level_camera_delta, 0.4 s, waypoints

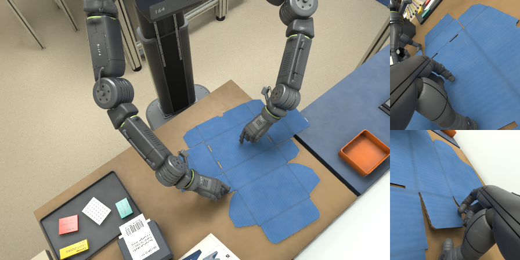R 9 931 274, 17 98 -3, 96 -18 -22, 29, tips 13 11 90, 13 68 91, 5 37 63, -8 34 56, -18 32 50. L 142 924 467, 0 100 -1, 85 0 52, 47, tips 13 2 104, 13 -79 106, 5 -37 59, -8 -34 52, -18 -34 47. Base. Camera 938, -5 88 47, 100 6 0

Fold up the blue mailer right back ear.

R516506507499500501499t501500500i500500500m500500500r500500500l500500500 L501510501501500500501t500501500i500499500m500500501r500500502l500500501
